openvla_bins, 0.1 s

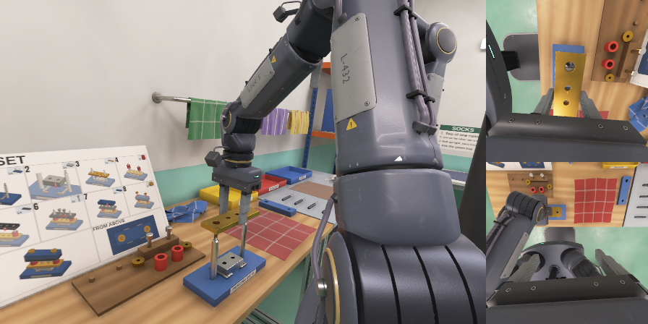R 142 -185 560, -9 98 20, 53 -12 84, 110. L -24 124 594, -9 97 20, -78 -20 60, 50. Base. Camera 406, 9 -97 -20

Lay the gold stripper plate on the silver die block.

128 128 128 128 128 128 255 128 129 128 128 128 128 92 128 128 128
